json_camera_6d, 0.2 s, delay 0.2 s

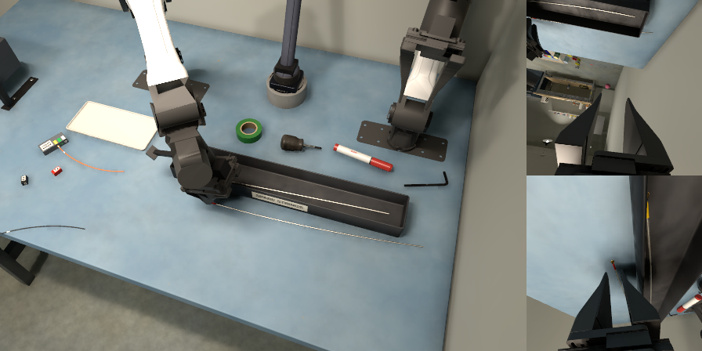R -113 43 909, 36 62 70, 35 -79 51, 21. L 247 -123 710, -28 94 19, 92 32 -24, 39. Camera 1592, -4 -58 -82
{"right": {"position": [-0.113, 0.043, 0.909], "rotation": [-0.867, -0.061, 0.494, 0.347, -0.785, 0.512], "gripper": 0.021}, "left": {"position": [0.247, -0.123, 0.710], "rotation": [0.285, -0.110, 0.952, 0.918, 0.316, -0.238], "gripper": 0.039}}

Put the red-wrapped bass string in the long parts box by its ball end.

{"right": {"position": [-0.115, 0.043, 0.911], "rotation": [-0.871, -0.073, 0.486, 0.349, -0.787, 0.508], "gripper": 0.015}, "left": {"position": [0.246, -0.123, 0.710], "rotation": [0.286, -0.110, 0.952, 0.918, 0.317, -0.239], "gripper": 0.039}}
